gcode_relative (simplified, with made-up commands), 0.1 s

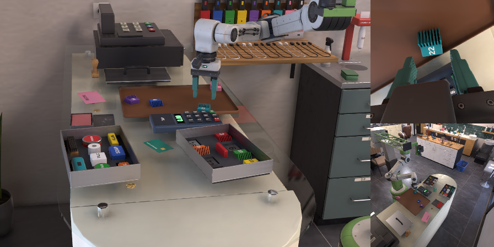R 673 -170 1070, 0 1 -100, -91 41 0, 54. Base. Camera 1083 1466 1660, -19 -90 -38, -98 19 3

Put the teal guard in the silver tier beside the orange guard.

G4 P0
